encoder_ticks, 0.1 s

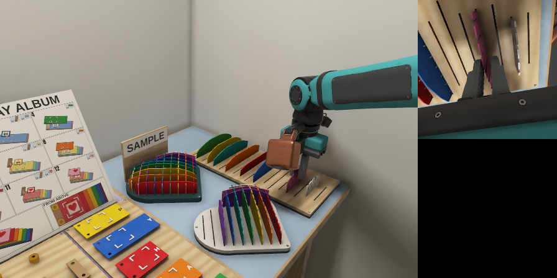R joints -18 -1 112 -1 69 -119, 601 172 40, 0 -1 -100, -68 -74 1, 12. Base. Camera -108 450 482, 90 -4 -44, -3 -100 3
1844,2038,3322,2042,2831,689,12,0,0,2048

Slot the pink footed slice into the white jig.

1845,2037,3323,2044,2829,688,12,0,0,2048
